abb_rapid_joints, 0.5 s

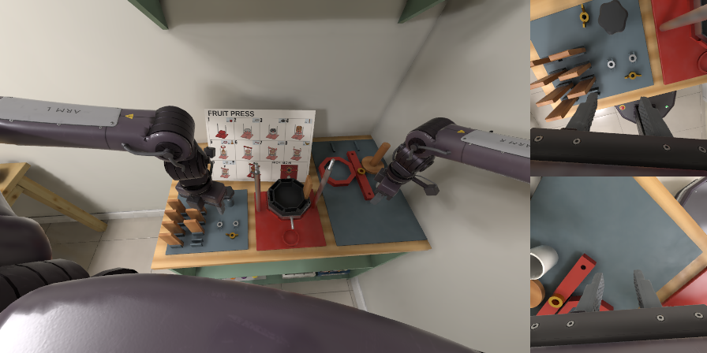R joints 97 42 -125 80 -61 10 69, 539 -300 130, 0 0 -100, -87 49 0, 40. L joints 111 58 -122 132 -72 -3 155, 353 218 210, 3 -1 -100, -10 -100 0, 56. Torso joints 830. Base. Head 11 54. Camera 128 14 730, 57 11 -82, 19 -98 0
T_ROB_R: MoveAbsJ [97.0,42.1,-124.8,80.3,-60.5,9.8,68.7], vmax, fine, tool0;
T_ROB_R: g_MoveTo 39.9;
T_ROB_L: MoveAbsJ [110.7,58.2,-121.7,131.7,-71.6,-2.6,154.7], vmax, fine, tool0;
T_ROB_L: g_MoveTo 55.8;
Set_torso [829.5];
Set_base [0.0,0.0,0.0];
Set_head [11.2,54.4];

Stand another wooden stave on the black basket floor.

T_ROB_R: MoveAbsJ [96.9,41.9,-124.9,80.0,-60.5,9.9,68.6], vmax, fine, tool0;
T_ROB_L: MoveAbsJ [102.9,75.1,-125.5,126.9,-69.7,-11.0,153.8], vmax, fine, tool0;
